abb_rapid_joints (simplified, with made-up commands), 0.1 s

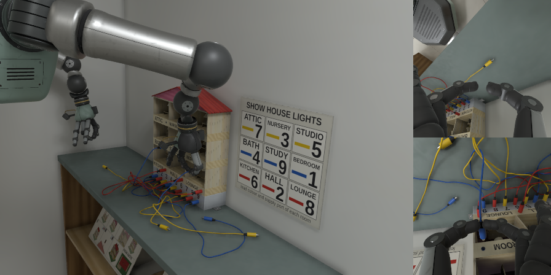R joints 74 41 -92 105 -72 -20 63, 512 -164 136, 15 9 -99, 5 99 9, 2, tips 0 -12 129, 23 90 138, 0 8 130, -23 90 138. L joints 94 81 -122 113 -50 -5 -21, 427 388 130, 16 -20 -96, 75 66 -1, 12, tips 0 16 129, 23 -102 129, 0 -14 131, -23 -103 129. Torso joints 874. Base. Camera -169 -1054 542, 62 74 -25, 77 -63 4
T_ROB_R: MoveAbsJ [74.3,41.4,-91.8,105.0,-72.1,-19.8,63.3], v10, fine, tool0;
T_ROB_R: g_MoveTo 2.2;
T_ROB_R: Set_thumb [0.0,-12.1,129.0];
T_ROB_R: Set_index [23.0,90.4,137.9];
T_ROB_R: Set_middle [0.0,7.8,130.5];
T_ROB_R: Set_ring [-23.0,90.4,138.1];
T_ROB_L: MoveAbsJ [93.9,80.7,-121.8,113.4,-49.5,-4.5,-20.6], v10, fine, tool0;
T_ROB_L: g_MoveTo 11.7;
T_ROB_L: Set_thumb [0.0,15.8,129.1];
T_ROB_L: Set_index [23.0,-102.3,129.3];
T_ROB_L: Set_middle [0.0,-13.6,131.0];
T_ROB_L: Set_ring [-23.0,-102.7,129.1];
Set_torso [873.9];
Set_base [0.0,0.0,0.0];

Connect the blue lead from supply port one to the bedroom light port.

T_ROB_R: MoveAbsJ [74.8,41.8,-91.5,106.0,-72.9,-19.5,64.1], v40, fine, tool0;
T_ROB_R: g_MoveTo 0.0;
T_ROB_R: Set_thumb [0.0,-10.0,127.7];
T_ROB_R: Set_index [23.0,90.5,137.8];
T_ROB_R: Set_middle [0.0,4.9,128.9];
T_ROB_R: Set_ring [-23.0,90.5,138.1];
T_ROB_L: g_MoveTo 12.0;
T_ROB_L: Set_thumb [0.0,16.2,129.1];
T_ROB_L: Set_index [23.0,-102.1,129.5];
T_ROB_L: Set_middle [0.0,-13.5,130.9];
T_ROB_L: Set_ring [-23.0,-102.1,129.0];
